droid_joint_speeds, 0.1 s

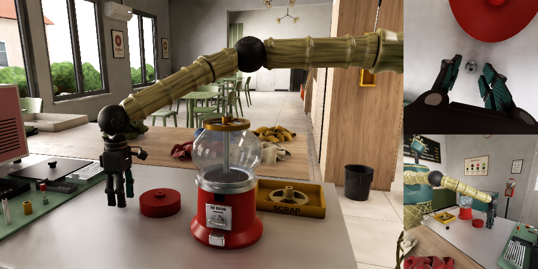R joints 93 28 56 52 -67 -67 -140, 979 -332 32, 0 0 -100, 37 93 0, 48. Torso joints 683. Base. Camera 903 513 415, -19 -95 -24, -98 20 -2

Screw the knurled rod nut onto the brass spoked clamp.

[-0.04, -0.03, -0.01, -0.03, 0.01, 0.03, 0.00, 0.57, 0.000, 0.000, 0.000, 0.00]
